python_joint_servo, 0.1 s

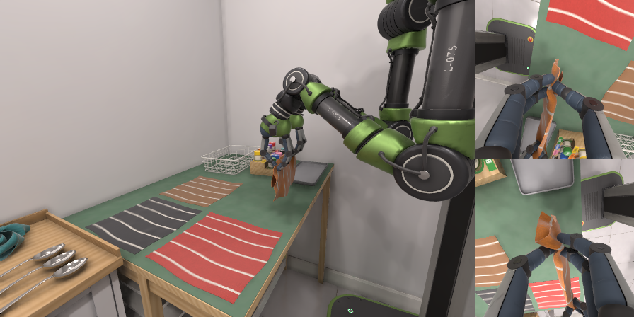R joints -30 -6 132 -23 -94 -150, 403 -81 941, -3 0 -100, -99 14 3, 0, tips 0 -2 144, 12 12 144, -12 9 148. L joints -26 -8 133 -20 -92 -154, 402 104 940, -3 0 -100, 99 12 -3, 0, tips 0 4 144, 12 -9 147, -12 -13 146. Torso joints 632. Base. Camera 209 728 1127, 45 -86 -25, -89 -45 -4
right.servo_j([-0.522, -0.103, 2.299, -0.394, -1.637, -2.618])
right.gripper.move(0.000)
right.move_thumb(0.000, -0.002, 0.144)
right.move_index(0.012, 0.012, 0.144)
right.move_middle(-0.012, 0.009, 0.148)
left.servo_j([-0.454, -0.134, 2.326, -0.347, -1.608, -2.687])
left.gripper.move(0.000)
left.move_thumb(0.000, 0.004, 0.144)
left.move_index(0.012, -0.009, 0.147)
left.move_middle(-0.012, -0.013, 0.146)
torso.move(0.632)
base.move(0.000, 0.000, 0.000)

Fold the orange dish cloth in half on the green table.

right.servo_j([-0.465, -0.044, 2.184, -0.316, -1.681, -2.648])
right.move_thumb(0.000, 0.018, 0.131)
right.move_index(0.012, 0.001, 0.140)
right.move_middle(-0.012, -0.014, 0.137)
left.servo_j([-0.405, -0.070, 2.208, -0.280, -1.660, -2.717])
left.move_thumb(0.000, -0.016, 0.132)
left.move_index(0.012, 0.012, 0.137)
left.move_middle(-0.012, 0.002, 0.139)
